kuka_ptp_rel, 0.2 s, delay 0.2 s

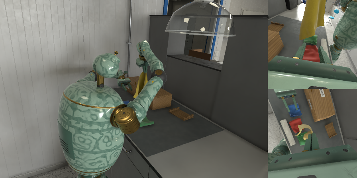R joints 127 -5 -73 59 -129 117 -44, 521 98 1298, 40 23 -89, 89 -33 32, 2. L joints 103 49 -107 50 -55 122 -145, 541 299 1088, -20 -90 -38, -98 22 0, 44. Torso joints 315. Base. Camera -451 -833 1644, 64 69 -34, 74 -67 5

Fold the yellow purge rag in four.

R: GRIP(3.1)
